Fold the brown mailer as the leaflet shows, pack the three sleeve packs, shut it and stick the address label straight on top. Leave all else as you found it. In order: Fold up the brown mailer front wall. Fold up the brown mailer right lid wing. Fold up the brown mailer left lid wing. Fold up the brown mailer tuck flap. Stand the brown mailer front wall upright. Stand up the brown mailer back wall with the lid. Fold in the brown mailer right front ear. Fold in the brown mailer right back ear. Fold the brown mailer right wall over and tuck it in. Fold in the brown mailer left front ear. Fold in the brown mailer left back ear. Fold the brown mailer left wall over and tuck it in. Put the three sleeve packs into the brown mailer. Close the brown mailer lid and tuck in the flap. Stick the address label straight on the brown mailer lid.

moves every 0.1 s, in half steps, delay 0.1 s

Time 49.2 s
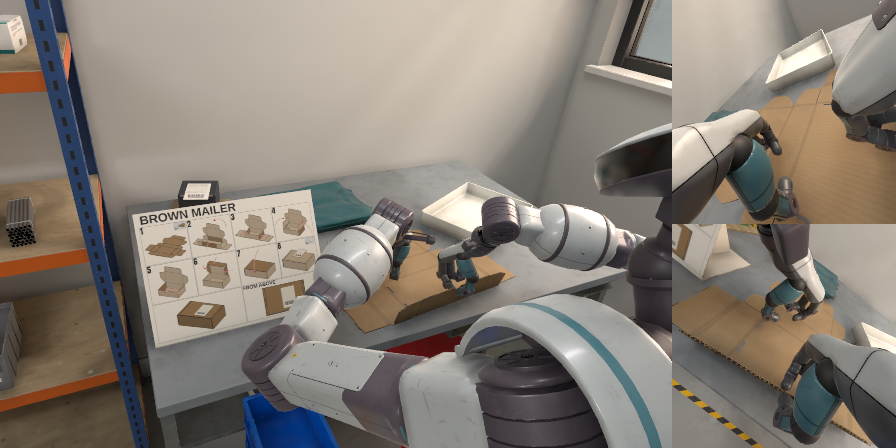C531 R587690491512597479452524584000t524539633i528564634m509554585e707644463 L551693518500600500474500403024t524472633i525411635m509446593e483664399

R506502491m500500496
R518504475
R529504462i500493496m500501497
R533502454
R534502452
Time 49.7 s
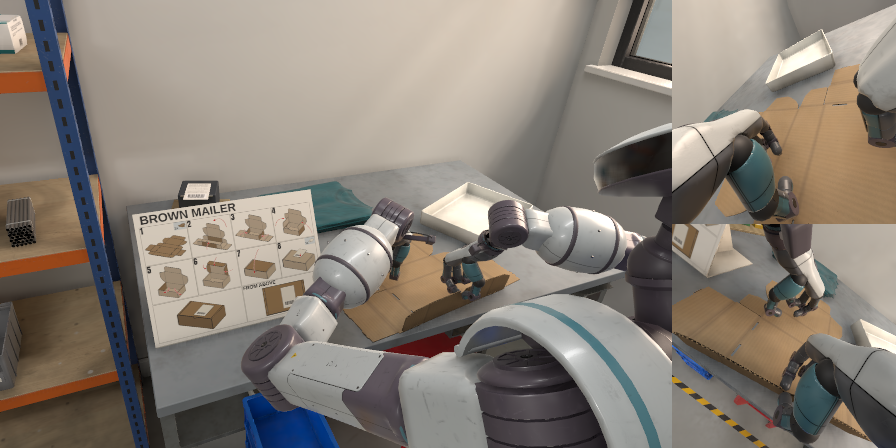C531 R592690485512597479452524585000t525540633i529563634m509555580e713644460 L551693518500600500474500403024t524472633i525411635m509446593e483664399

R533502454
R533502454
R533502454e535486481
R531502454
R531502456
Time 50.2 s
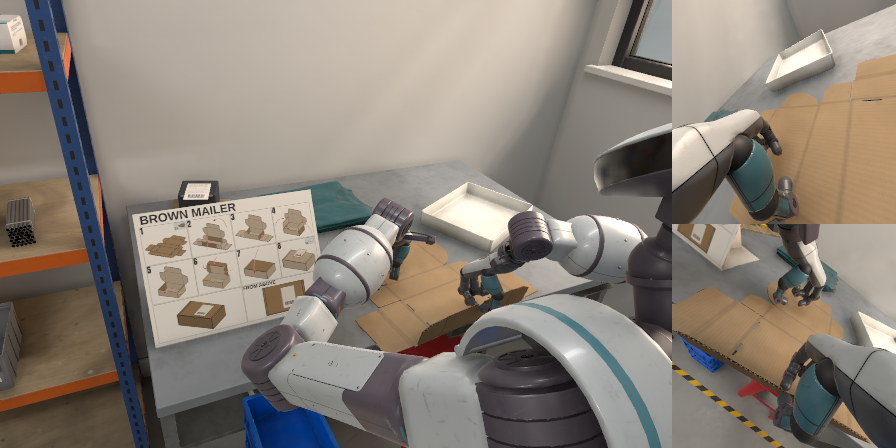C531 R600690474512597480452523585000t525540633i529563634m509555579e722641454 L551693518500600500474500403024t524472633i525411635m509446593e483664399

R531502456
R533502456
R527502463
R515500481t501510496i501492496m500501499
R504500493
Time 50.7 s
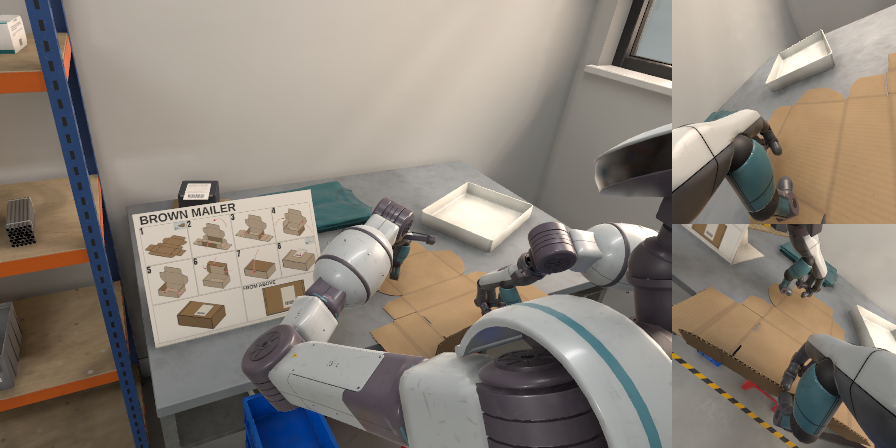C531 R606690464512597479452524585000t525541633i530562634m509556579e729639450 L551693518500600500474500403024t524472633i525411635m509446593e483664399

hold
R500502500498498500500
hold
R500500500t501507497i499491494
Rt501507498
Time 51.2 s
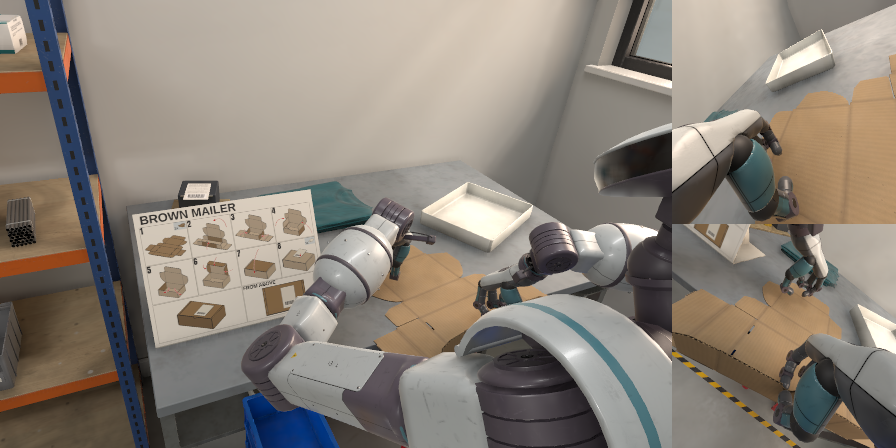C531 R606690464512597479452524584000t525542632i530562635m509556578e729639450 L551693518500600500474500403024t524472633i525411635m509446593e483664399

Rt501503499i500497498 L497512485500498500500
Rt501500500i503500500 L497528467500494500500
Ri503501501 L496540464500492500500
Rt500499500i501502501 L499542477
Rt500499500i501502501 L499538494
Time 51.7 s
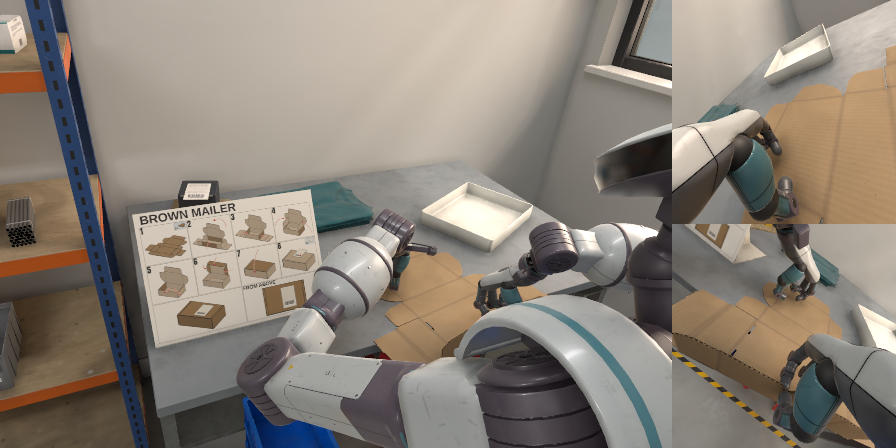C531 R606690464512597479451524584000t525541633i531562635m509556578e729639450 L551698512500600500478500402024t524472633i525411635m509446593e482668394

Rt500498500i500504501m500499502 L500532500
R500486502t500494501i500509500m500499506 L500528500
R499464506t499490501i497514500m500500507 L500528500i500499502
R500452518501494502500t499487500i497514500m500500507 Lt500501501
R503456533505486505500t499489499i496513499m500500507 Li499499503
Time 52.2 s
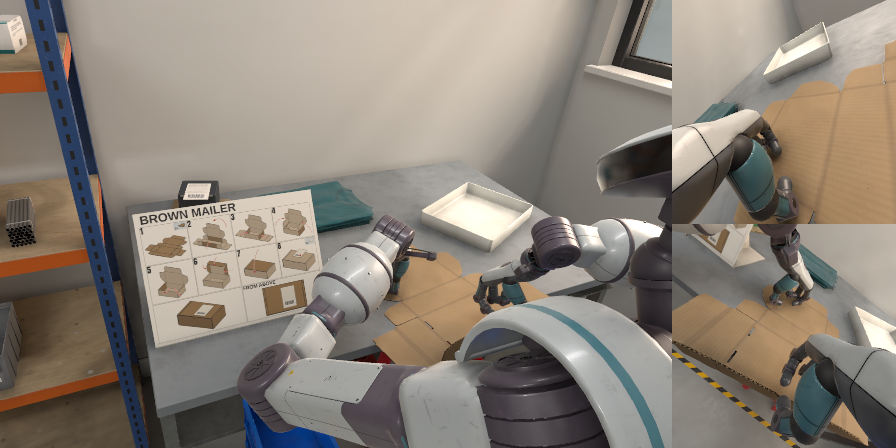C531 R606685464512597479451524584012t525533634i530574636m509556584e728638450 L551700512500600501478501402024t524472632i525411633m509446593e482669393

R507470549508476510500t499490502i496512499m500499506e532462485 Li499498503
R509482560509470512500t500495503i497509499m500499505 Lt500501502
R509490566511468515500t500498502 Li499498504
R509494568513468515500t500501498i499502500 Li499497504
R509496568513468515500t500502497m500500501 Li499497504
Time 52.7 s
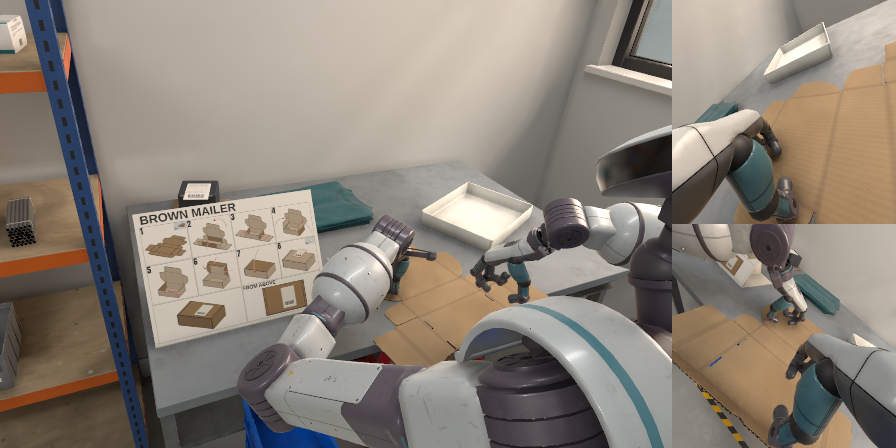C531 R608678477507599490431512571029t524522636i525589635m509554592e735631447 L551700512501600501478501402024t524473633i525412634m509446593e482670393

R511496568510466517500t500503498
R511496568510466517500t500503499 Li499496504
R511496568513468515500t500503500
R506500571511468515500 Lt500502502i499495504
R503504577509466512500
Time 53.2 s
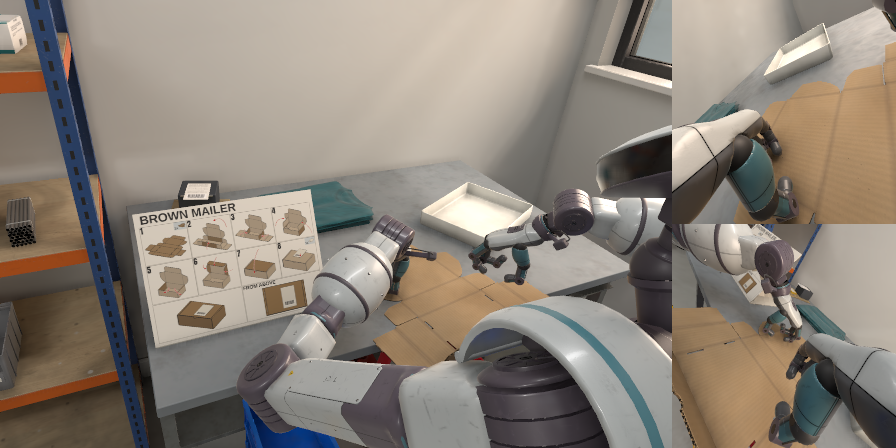C531 R610676496495600502411495546025t524526633i525589635m508554593e742626441 L551700512501600501478502402024t524473633i525412634m509446593e482670393

R493512585506464510500
R481520592503464507500e451528542 Li499494505
R474528595500462502500 Lt500502502
R472530596500462500500
R472530596500462500500
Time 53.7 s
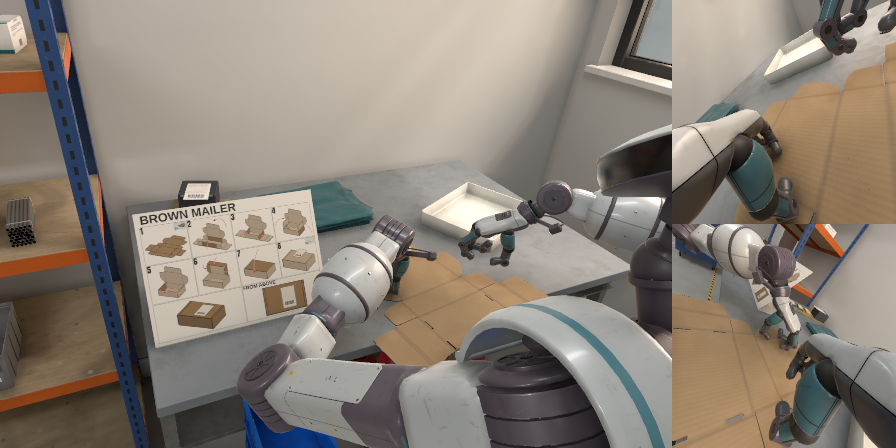C531 R607680515489599501402489517025t524527633i525589635m508554593e733631449 L551700512501600502478502402024t524473633i525412635m509446593e482669393

R473530598500462502500 Li498493505
R473530598502462500500 Li498492505
R472532596502464500500e387518562
R472532594502464499500e381506561
R475536591500466498500e373500559 Li498491505
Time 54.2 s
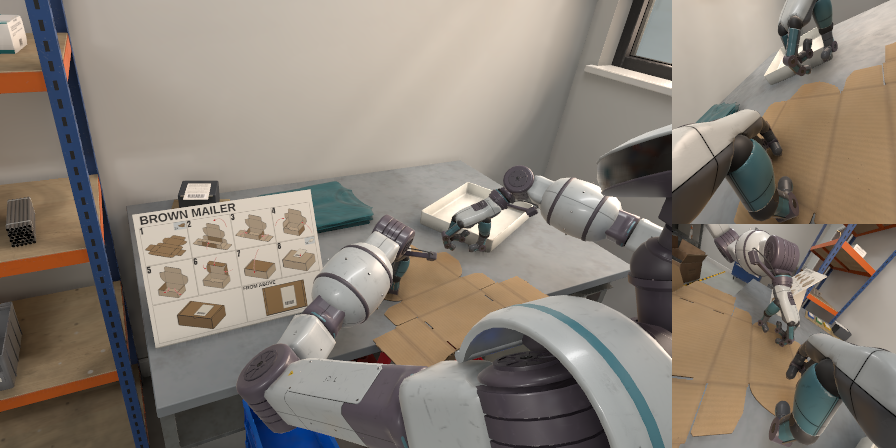C531 R600687539487599497402487484025t524527633i525589635m508554593e708641464 L551700512501600502478502402024t524473633i525412635m509446593e482670392

R481546565500476498500
R489552537500488498500
R499542514503496497500 Li498490505
R501522506 Li498490504
Li498489504
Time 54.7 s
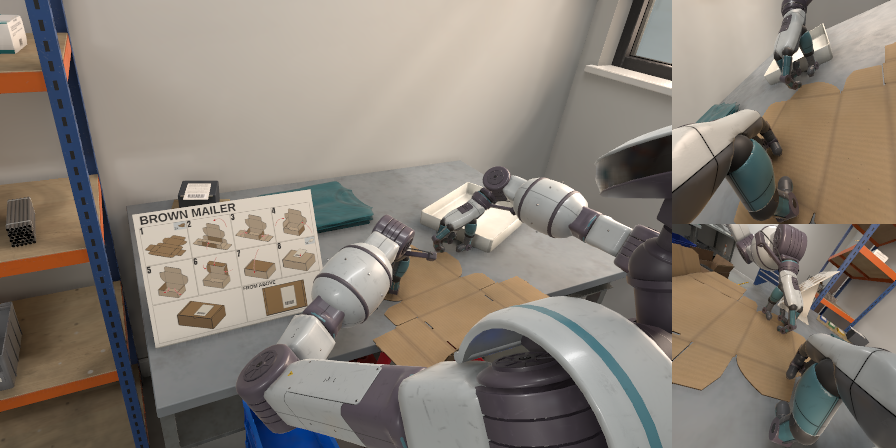C531 R597696550488599496406487469025t524527633i525589635m508554593e686643472 L551700512501600502478502402023t524472633i525412635m509446593e482670392

Lt500503501
hold
hold
Li498489505
R501508506
R500508508 Lt500504502
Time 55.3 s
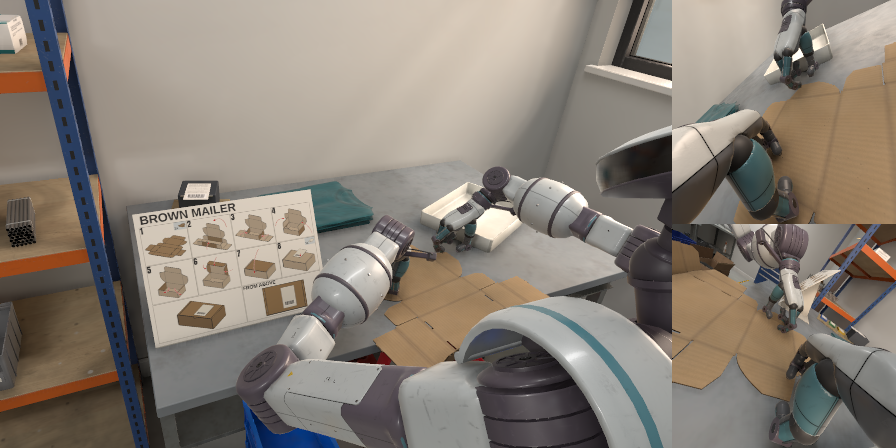C531 R597697550488599496406488469025t524527633i525589635m508554593e686643472 L551700512501600502478502402024t524472633i525412634m509446593e482670392

Li498488505
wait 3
L500532500i498487505
L500534500
hold
Lt500505502
Li498487506
hold
R499506504
R499510504 L500536502
R499514504 Lt500505503i497486506
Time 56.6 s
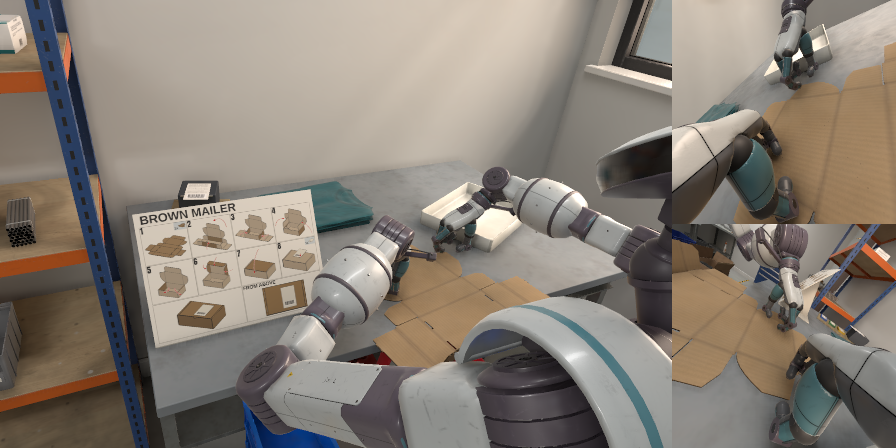C531 R597697550488599496406488469025t524527633i525589635m508554593e686643472 L551700512501600502478502402024t524473633i525411635m509446593e482670392

R499516506
R499516506
R499516506
R499516504
R499516504
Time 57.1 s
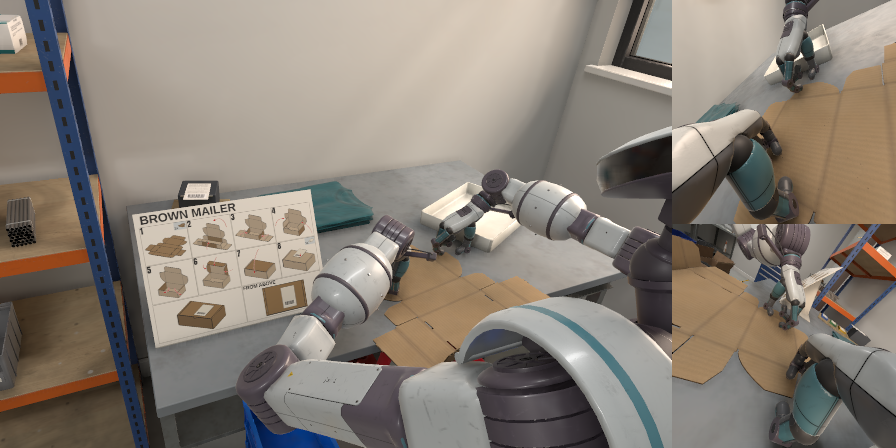C531 R597699550488599496406488469025t524527633i525589635m508554593e685644472 L551700512501600502478502402024t524473633i525411635m509446593e482670392

R499506506 Li498485506
R499504506 Lt501505502
hold
hold
Li497485506
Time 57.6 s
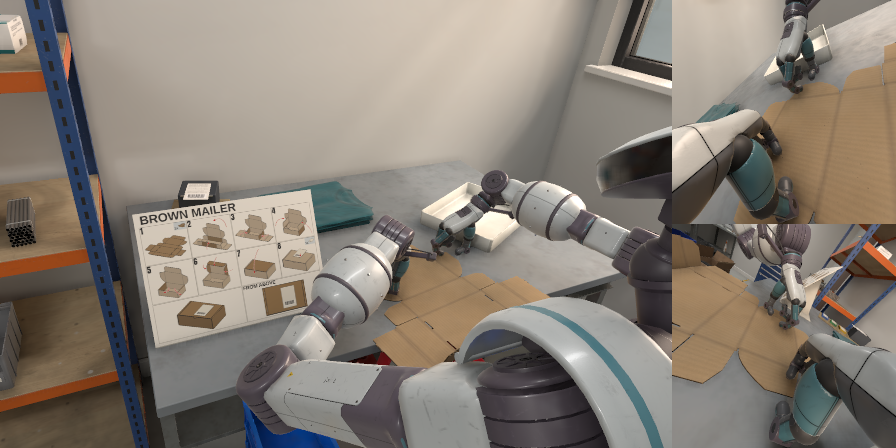C531 R597699550488599496406488469024t524527633i525589635m508554593e685645472 L551700512501600502478502402024t524473633i525411635m509446593e482670392

Lt500505501
hold
R499508504
Lt500504501
Lt500503500
hold
Li497484506
Lt500502499
hold
R495508503
R492508500t501500501 Lt500498501
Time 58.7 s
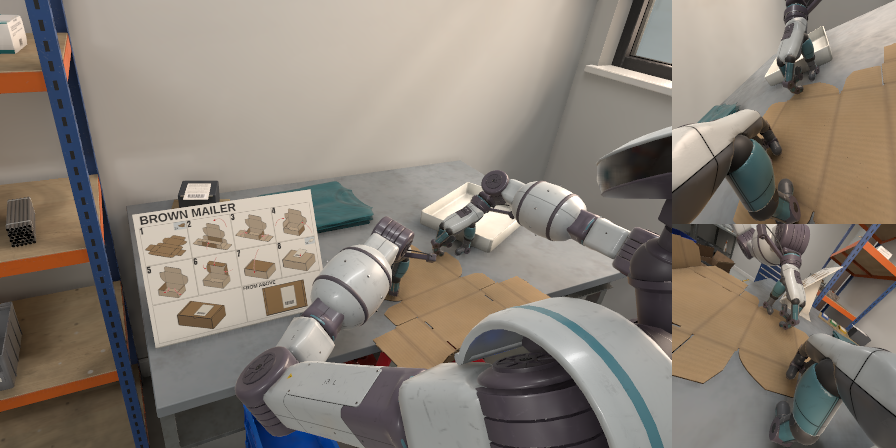C531 R596700550489599496406488469024t524527633i525589635m508554593e685645472 L551700512501600503478504403028t524477632i525411635m509446593e482670392

R488508499 Lt500497502
R488508499 Lt500497501
R488508497 Lt500497501
R488510497 L501538504
R488510499
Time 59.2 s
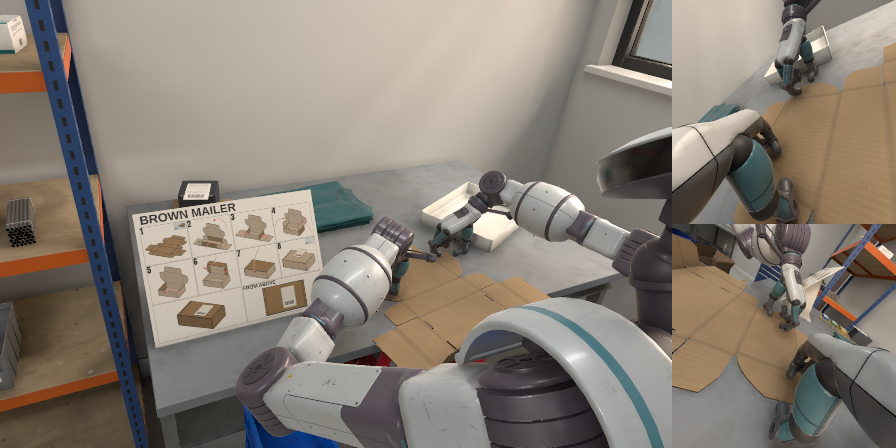C531 R594699549489599496406488469025t524527634i525589635m508554593e685645472 L551700511501600503478503403026t524474633i525410635m509446593e482670392

R488510499 Lt500498501
R488510499
R501508506 Li498486506
Rt501502499
Lt500498501
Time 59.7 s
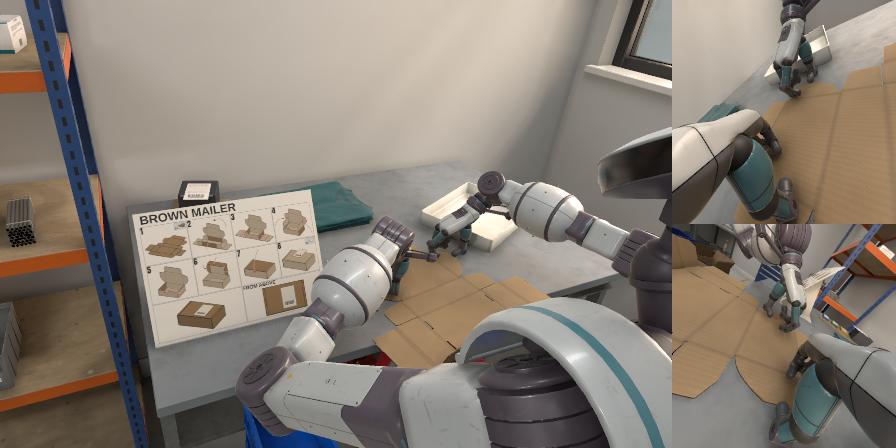C531 R593699548489599496406488469025t524527634i525589635m508554593e685645472 L551700511501600503478503402026t524474633i525410635m509446593e482670392

hold
R499508506 Li498487506
Lt500497501
hold
R497508503
R495508503
hold
R495508503 Li498488506
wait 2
R495510503t501502499
R493508503 Lt501499500
R493506503
R493502503t501503499 Lt501500501
R493498503
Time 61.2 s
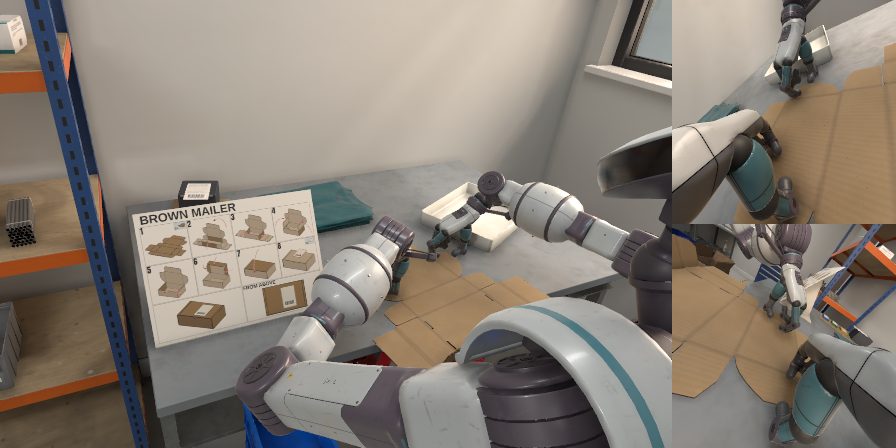C531 R593699548489599496406488469025t524526633i525589635m508554593e685646472 L551700512501600503478503402024t524472633i525411635m509446593e482670392

R493494503 Lt500500501
R492490500
R490486500
R488482499 Lt500501501
R484480498
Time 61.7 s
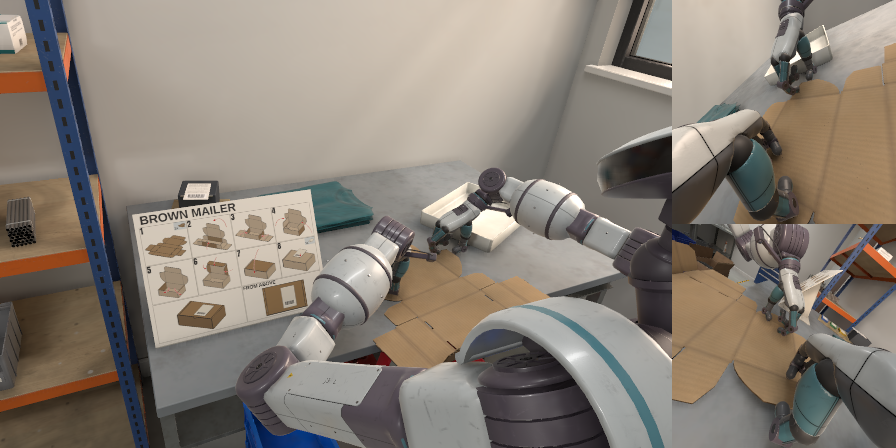C531 R593696548488599496406488469025t524526634i525589635m508554593e686645472 L551700512501600503478503402024t524472633i525411635m509446593e482670392

R481478495t501504498
R477478493
R474480490
R472486489t501504499
R470490489
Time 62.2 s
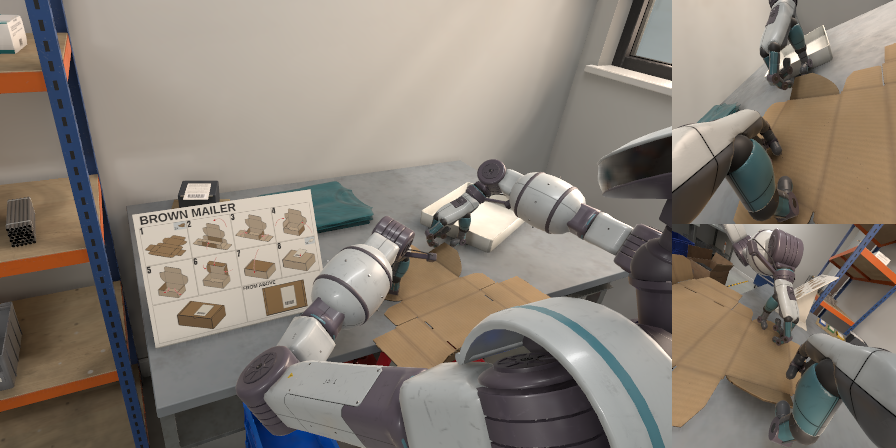C531 R589689545489599496406488469024t524527632i525589635m508554593e686643473 L551700512501600503478503402024t524472633i525411635m509446593e482670392

R468494488 Lt500502501
R477500493
Rt500503501e502496500
Lt500502502i498486506
hold
